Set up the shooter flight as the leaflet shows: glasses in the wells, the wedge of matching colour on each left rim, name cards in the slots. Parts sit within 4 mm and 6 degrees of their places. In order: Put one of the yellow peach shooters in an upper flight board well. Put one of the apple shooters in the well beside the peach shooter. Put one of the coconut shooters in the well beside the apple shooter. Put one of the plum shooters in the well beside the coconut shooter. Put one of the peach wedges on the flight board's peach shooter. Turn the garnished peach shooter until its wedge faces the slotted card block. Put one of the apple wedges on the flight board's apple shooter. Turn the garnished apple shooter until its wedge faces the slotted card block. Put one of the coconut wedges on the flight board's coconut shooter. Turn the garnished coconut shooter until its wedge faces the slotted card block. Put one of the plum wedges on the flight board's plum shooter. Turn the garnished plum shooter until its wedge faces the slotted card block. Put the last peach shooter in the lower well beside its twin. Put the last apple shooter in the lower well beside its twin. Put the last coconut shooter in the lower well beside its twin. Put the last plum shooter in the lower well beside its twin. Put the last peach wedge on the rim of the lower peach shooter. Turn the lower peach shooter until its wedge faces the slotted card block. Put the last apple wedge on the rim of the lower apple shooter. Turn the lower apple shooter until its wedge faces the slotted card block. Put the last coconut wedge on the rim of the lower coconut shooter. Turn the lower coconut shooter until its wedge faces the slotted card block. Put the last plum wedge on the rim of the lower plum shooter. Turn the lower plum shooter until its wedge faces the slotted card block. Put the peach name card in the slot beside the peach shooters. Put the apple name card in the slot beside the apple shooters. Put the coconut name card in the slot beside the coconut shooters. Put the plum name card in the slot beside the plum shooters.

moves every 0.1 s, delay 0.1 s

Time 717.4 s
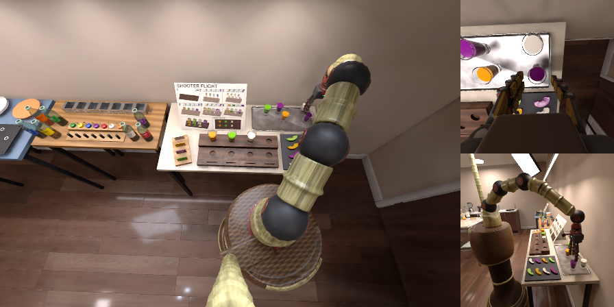C564 R626718428500600500600500498064e584591349

hold
R498498498
R498497498
hold
hold
hold
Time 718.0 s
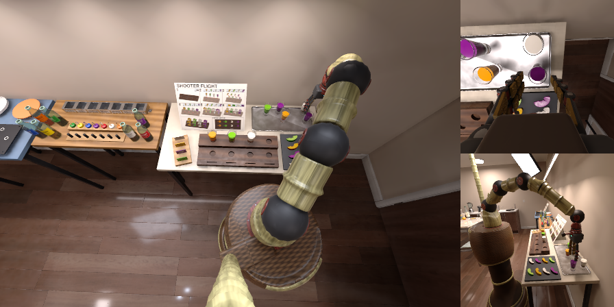C564 R626717428500600500600500498064e584591349

R500506498
R500513498
R500518497
R500516498
R499513497
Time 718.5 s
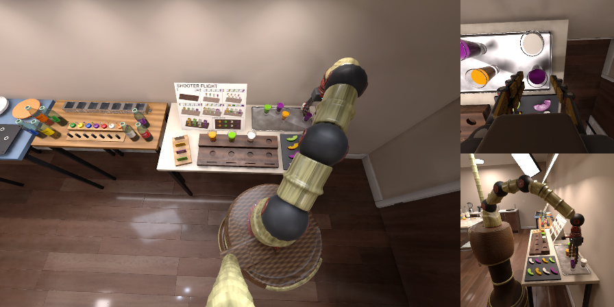C564 R626725428500600499600500498064e585596351

R499507499501500500481
R499503499
R499501498
hold
hold
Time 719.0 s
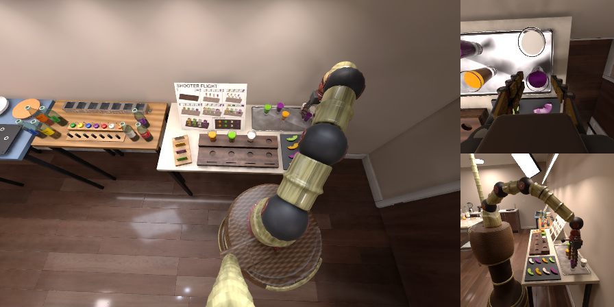C564 R626728428500600500600500498062e585598351

hold
hold
hold
hold
R500498499500500500495
hold
